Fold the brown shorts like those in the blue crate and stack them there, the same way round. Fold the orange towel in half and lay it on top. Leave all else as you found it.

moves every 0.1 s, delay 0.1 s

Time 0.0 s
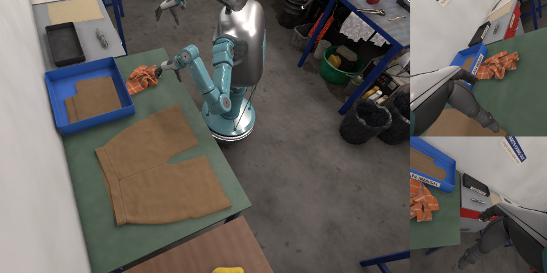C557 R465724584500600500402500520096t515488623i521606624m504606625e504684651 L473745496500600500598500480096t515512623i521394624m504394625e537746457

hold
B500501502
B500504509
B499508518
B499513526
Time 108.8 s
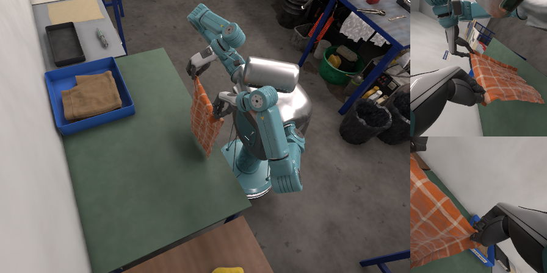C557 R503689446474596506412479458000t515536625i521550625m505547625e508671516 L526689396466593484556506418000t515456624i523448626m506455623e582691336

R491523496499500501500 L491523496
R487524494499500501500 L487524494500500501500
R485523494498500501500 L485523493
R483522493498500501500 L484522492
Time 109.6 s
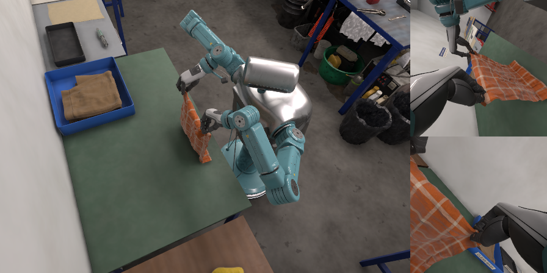C557 R492708440471596502413474459000t515536625i521550625m505547625e500680516 L515708391465592484556507418000t515456624i523448626m506455623e581703331

R476522489498500502500 L476522489499500501500
R476523490498500502500 L476523489
R476524489497499502500 L476523489500500502500
R475524489 L476524489e496512499
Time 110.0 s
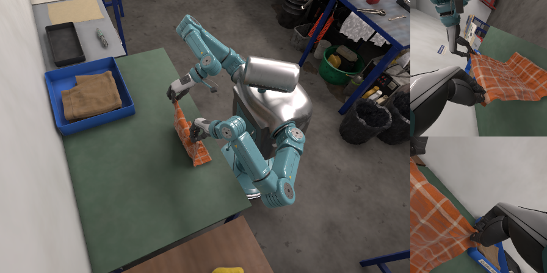C557 R482718436469595500413472459000t515536625i521549625m505547625e495685515 L505718386464592483556507417000t515456624i523448626m506455623e579709330

R476524490498500502500 L476524489499499501500e496512499
R477524490497500502500 L476525489499499501500e495512500
R477525490497499502500 L476525490
R476525490498499502500 L477525490499500502500
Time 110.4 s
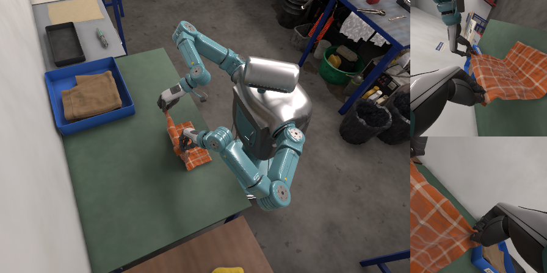C557 R472728431467594497414468460000t515536625i521549625m505547625e491693514 L495728381462591482557507418000t515456624i523448626m506455623e576715330

R476525490498499502500 L476525489
R476525489498500502500e493515495 L476525488
R477524490497500502500e494513494 L476524489500500501500
R476524490497500502500e494515495 L476523489e495508503
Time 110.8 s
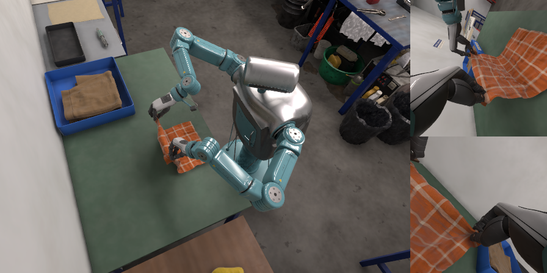C557 R461739426465593494415465460000t515536625i521549625m505547625e488700512 L485739377461590481556507418000t515456624i523448626m506455623e573720331

R476522490497499502500e494516494 L476522489499500502500e492509505
R476523490498499502500e495515492 L476522490
R476522489498499502500 L476523489
R476520489497499502500 L476520489500500502500
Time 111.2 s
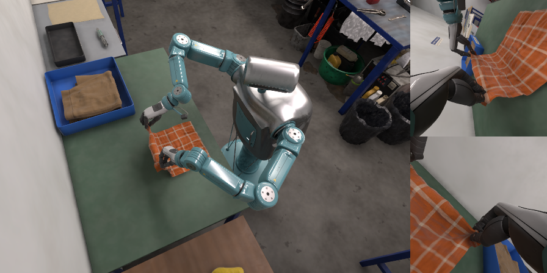C557 R451748421462592490417462461000t515536625i521549625m505547625e485706509 L475748372460589481556508418000t515456624i523448626m506455623e569725333

R477519490497499502500 L476519490
R477519490497499502500 L477518490499500502500
R477518490497499503500 L477517490
R478517490 L478517490
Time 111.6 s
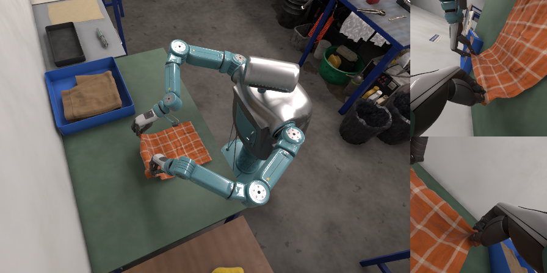C557 R441757417460591486418458461000t515536625i521549625m505547625e484713506 L464757367458589481556508417000t515456624i523448626m506455623e563729337

R479516491498500502500e498512488 L479516490499500501500
R480516491497500502500e499510491 L480516491499500502500
R480515492497499502500 L480515491
R481515492498499502500 L480514491
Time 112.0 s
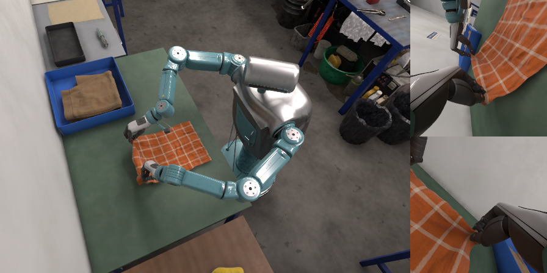C557 R432764412458589483419455462000t515536625i521549625m505547625e483718502 L455764363457588480555508417000t515456624i523448626m506455623e557733343

R481514492498499502500 L481514491499499501500
R484514492498500502500 L484514493
R488513494498500502500 L488514495499500501500
R494514498 L494514497
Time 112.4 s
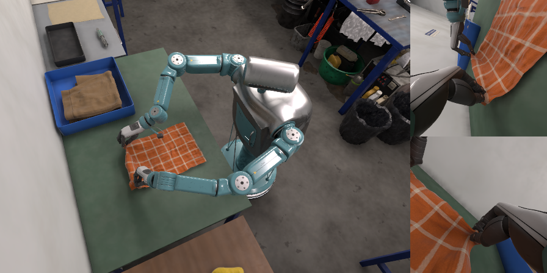C557 R424770409456588480421452463000t515536625i521549625m505547625e483724497 L448770359456587479556508417000t515456624i523448626m506455623e551735350

R500514500 L499513500500500501500
R502509501 L501509501
L501503500
hold
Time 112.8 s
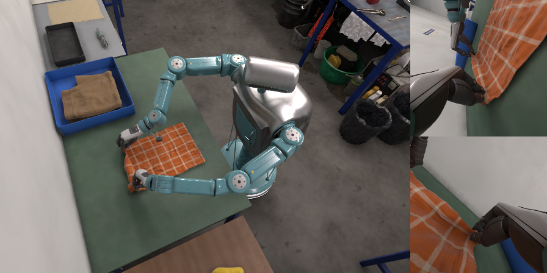C557 R423775408455587479421450463000t515536625i521549625m505547625e483728496 L446775359455587479555509417000t515456624i523448626m506455623e550738352

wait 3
R499499499
R498499499t503526489i498485493m500496497 Lt503478489i497517492m499501498
R498499499t501504497i500506500m499512501 Lt501503499i498497499m499486503
R498499499t500484500i500521501m499524502 L499500499t501520501i499480500m499476503
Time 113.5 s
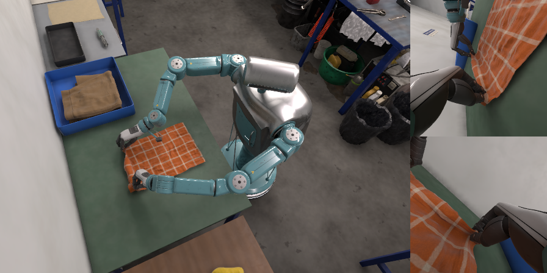C557 R423775408455587479421450463000t515536625i521549625m505547625e483728496 L446775359455587479555509417000t514456624i522448626m506455623e550738351

R498498499t500479500i499526500m500528501 L499499499t503527501i502478500m499474504
R498498499t500478500i499523499m500519499 Lt500525501i501483500m499483501
R497497500t500490500i500511499m500510499 L499499500t500513499i500490499m499489499
R497497500m500503499 L499499500i500496499m500494499
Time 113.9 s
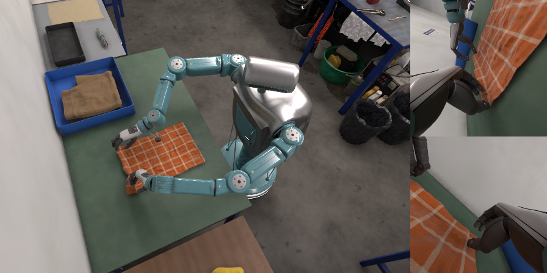C557 R422774407455587479421450463039t515520625i521573626m504574626e483728495 L446775358455587479556509417035t516478625i521428626m504429626e549738352

R498497500m500501500e500495499 L499498499t500501500
R498496499t500501500 L499497499501499500500
R498493499500500499500 L499494499501498499500
R497490499501500497500 L498490499502498498500
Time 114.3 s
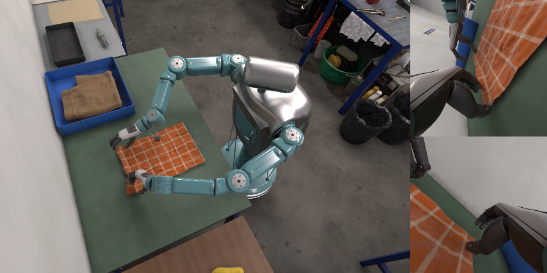C557 R421773407455587479421450463045t515517624i521577625m504576625e483726495 L446774358455587479556509418044t515483624i521424625m504424625e549737352

R497487500501500497500 L498485499502498498500
R497485500501500497500 L498483498503497498500
R497485500502500497500 L498482498503497498500
R498485499502499497500 L499483499503497497500
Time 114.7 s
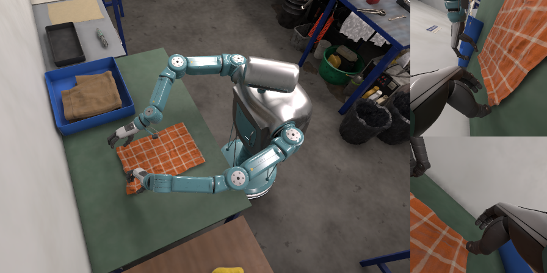C557 R420768407458589480419454463044t515517624i521577625m504576625e483723494 L445769357458589480559510420044t515483625i521424625m504424625e547733354

R500487500502499496500 L501485500504494497500
R503487501503498495500e502486500 L502487502505490496500
R506487503503498495500e502484503 L505487504506488496500
R509486505503498495500 L507487505506488496500e508490488
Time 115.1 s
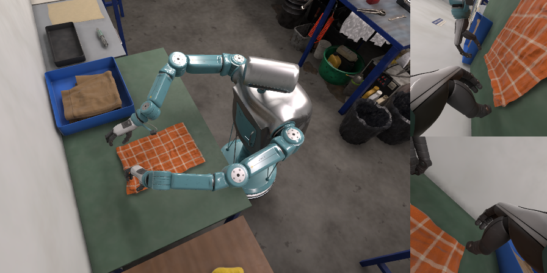C557 R420762407464592483418460460044t515517624i521577625m504576625e484718494 L445762358464592482566512426044t515483625i521424625m504424625e546729355

R511488506504498494500 L510489507506488495500
R513489506504497494500 L511488508507488495500
R513490507504498494500 L512490509507488496500
R514491507503498494500 L512491509507488496500
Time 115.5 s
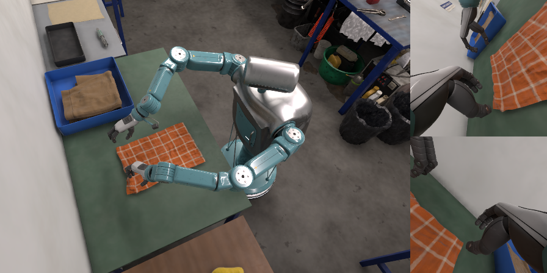C557 R425757410472595487416469455044t515517624i521577625m504576625e484713496 L450757361473595485579513440044t515483625i521424625m504424625e550726350

R514493507503498494500 L513494509507488496500
R513496507504498494500 L512496509506488496500
R513498507503498494500 L511498509505487496500
R513499507502498495500 L511499509504486496500
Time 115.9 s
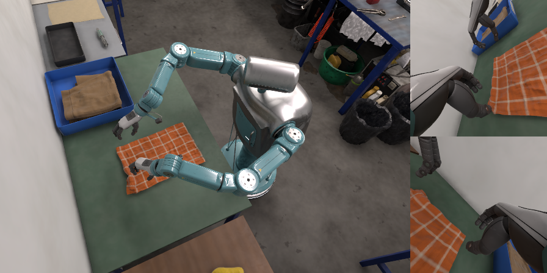C557 R431755413480598491416478451044t515517624i521577625m504576625e485710499 L455755365480598490589514457044t515483625i521424625m504424625e554724345

R513500507502498496500 L512500509504485496500
R513501507502498496500 L512500509504485496500
R514501507502498495500 L512500510504485496500
R515501507503498495500 L512501510503485496500e503491498
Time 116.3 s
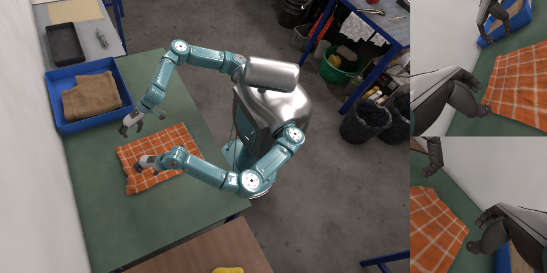C557 R437754416487599493416485448044t515517624i521577625m504576625e485709503 L460754369487599493597511477044t515483625i521424625m504424625e557721343

R515501508503498496500e501495507 L513502510503485497500
R515502508502498496500e502493509 L513502510503486497500
R515502508502498496500e501497508 L513502510504486496500
R516503508502498495500e501498508 L513502511504485496500
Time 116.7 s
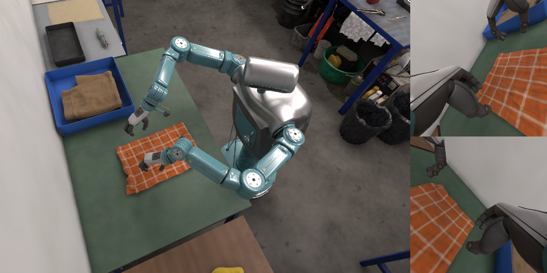C557 R443755420493600497417492445044t515517624i521577625m504576625e485707506 L466755373493600495600507499044t515483625i521424625m504424625e558718342

R516504508502498495500e501499510 L514504512503485496500
R515505508502498496500 L514505510503486497500
R509504506 L508504506502491498500
R504500502
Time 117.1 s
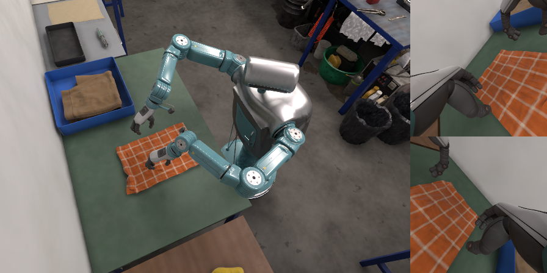C557 R450757423499600499418499443044t515517624i521577625m504576625e485707510 L472757378499600499598501520044t515483625i521424625m504424625e557717343

hold
L500500500
R500501499t500498500i500502500m500502500 Lt500502500i500497500m500498500
R501505499 L502504501
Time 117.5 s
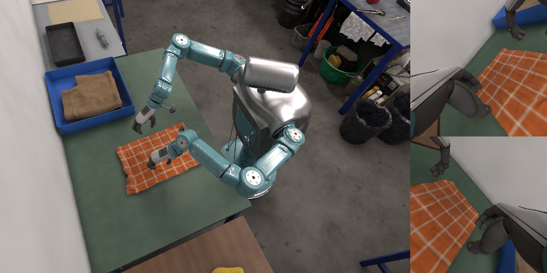C557 R451757424500600500418500442044t515517624i521577625m504576625e485706511 L472757379500600500597500523044t515483625i521424625m504424625e557717343

R503509499500499500500m500502500 L504509502500499500500m500498500
R504513498 L505513502500498500500
R504515498500499500500t500499500 L505515502500498500500
R504517498500499500500 L505517502500498500500
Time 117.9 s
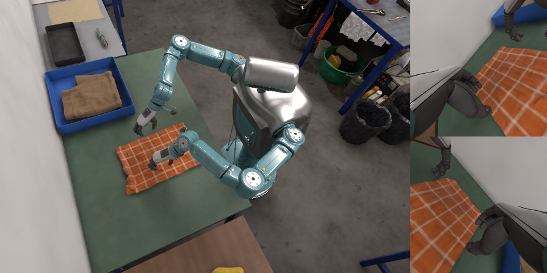C557 R452761423500600500419500441048t515516624i521578625m504578625e485708510 L474761379499600500597501525048t515485625i521421625m504421625e557718343

R504518498500499500500 L505518503500497500500
R504518498500499500500 L504519502500497500500
R504519498500498500500 L503520502500497500500
R502519499 L502519501
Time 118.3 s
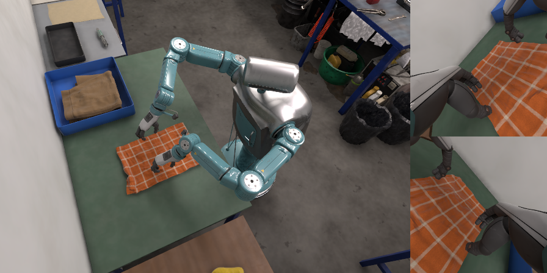C557 R454768422500600500420500440048t515515624i521578625m504579625e484712510 L476768380499600500596501529048t515485625i521421625m504421625e558722342

R501519500e499506499 L502519501e500506500
R501518499 L501518500
R502516499499499501500 L501516500
R501515500 L501515500500499500500
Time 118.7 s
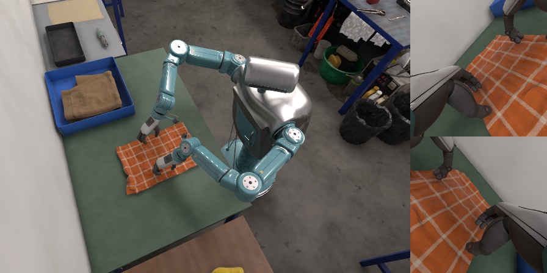C557 R455776422500600500421499439049t515515624i521578625m504579625e483715509 L476776381499600500595501530048t515485625i521421625m504421625e558725342

R500512500 L500511500
R500507500 L500507501
hold
hold
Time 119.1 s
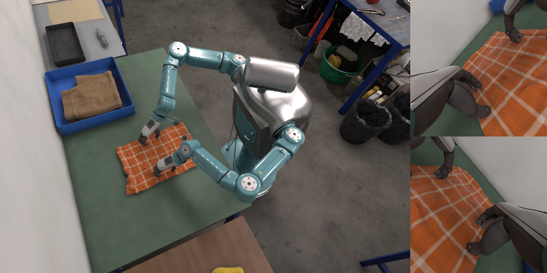C557 R455780422499600499421498439048t515515624i521578625m504579625e483717509 L476780381499600500595501531049t515485625i521421625m504421625e557728342

Lt500501500
Rt501503500i500497500m500497500 Lt500497500i500502500m500503500
Rt501505500i500495500m500495500 Lt500495500i500505500m500505500
Rm500495500
Ri500495500m500495500 Lt500495500i500504500m500505500
Rt500504500i500496500m500495500 Lt500495500i500504500m500505500
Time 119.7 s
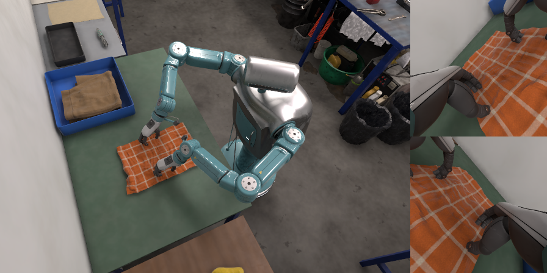C557 R455780422499600499421499439042t515517624i521574625m504574625e483717509 L476780381499600500595501531042t515482625i521425625m504425625e557728342

Rt500504500i500496500m500495500 Li500504500m500505500
Rt500504500i500496500m500495500 Lt501495500i500504500m500505500
Rt500504500i500496500m500495500 Lt501495500i500504500m500505500
Rt500505500i500496500m500495500 Lt501494500i500504500m500505500
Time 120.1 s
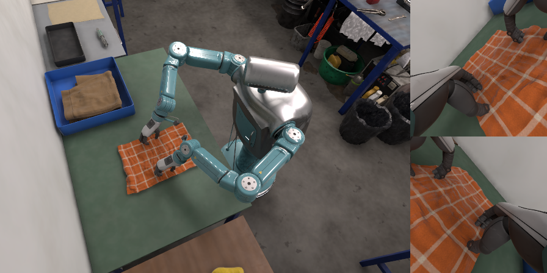C557 R455780422499600499421499439035t515520624i521570625m504569625e483717509 L476780381499600500595501531034t515479625i521430625m504431625e557728342

Ri500496500m500495500 Lt500494500i500504500m500505500
Rt500505500i500496500m500495500 Lt500494499i500504500m500505500
Rt500505500i500496500m500495500 Lt500494499i500504500m500505500
Rt500506500i500496500m500495500 Lt500494500i500504500m500505500
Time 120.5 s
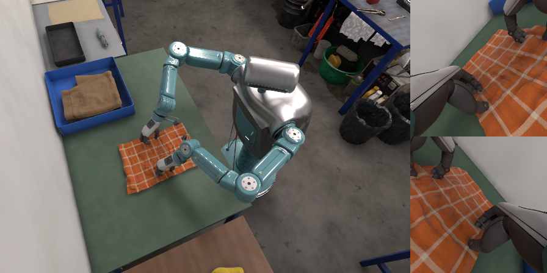C557 R455780422499600499421499439026t515523624i521565625m504563625e483717509 L476780381499600500595501531024t515474625i521434625m504437625e557728342

Rt500506500i500496500m500495500 Li500504500m500505500
Rt500506500i500496500m500494500 Lt500496500i500504500m500505500
Rt500506500i500495500m500494500 Lt500494500i500504500m500505500
Rt500506500i500495500m500494500 Lt500494500i500504500m500505500
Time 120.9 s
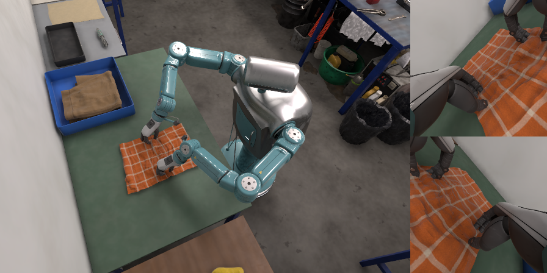C557 R455780422499600499421499439016t515528625i521560625m504557626e483717509 L476780381499600500595501531014t515469625i521439625m504443625e557728342

Rt501506500i500495500m500494500 Lt500494500i500505500m500505500
Rt501506500i500495500m500494500 Lt500494500i500505500m500505500
Rt500507500i500495500m500495500 Lt500494500i500505500m500505500
Rt500507499i500495499 Lt500494500i500505500m500505500
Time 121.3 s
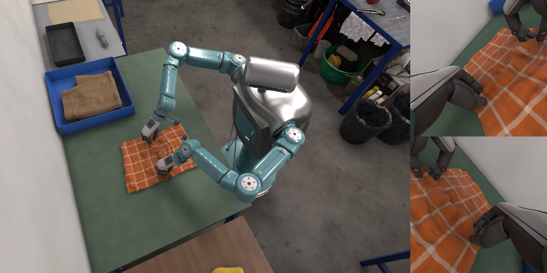C557 R455780422499600499421499439004t515534625i521554626m504550626e483717509 L476780381499600500595501531002t515464625i521444625m504449626e557728342

Rt500508499i500494499 Lt500492499i500506499
Rt500505499i500497500m500497499 Lt501496499i500507499
Rt502517494i499491496m501494496 Lt501494498i500504499
Rt503529488i497483492m501490494 Lt502482494i499510496m501507496
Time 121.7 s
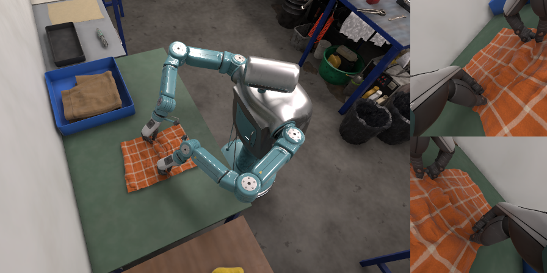C557 R455780422499600499421498439000t515535626i522552626m504549627e483717509 L476780381499600500595501531000t515463626i521447626m504451627e557728342

Rt504537482i497478488m502487492 Lt503469487i498517492m501510494
Ri496480490 Lt505462482i497522489m501513492
Ri495482490m503489493
Rt505535483 Li499522489
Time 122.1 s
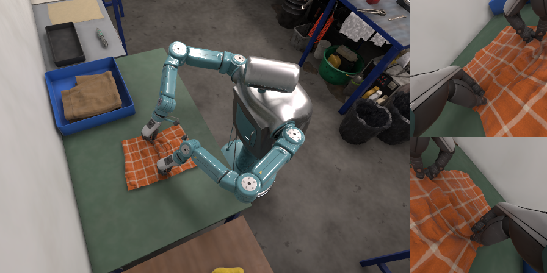C557 R455780422499600499421498439000t514538625i522549625m502547626e483717509 L476780381499600500595501531000t514463626i520448626m505451627e557728342

Ri497480489
hold
hold
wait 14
R500495500 L500495499
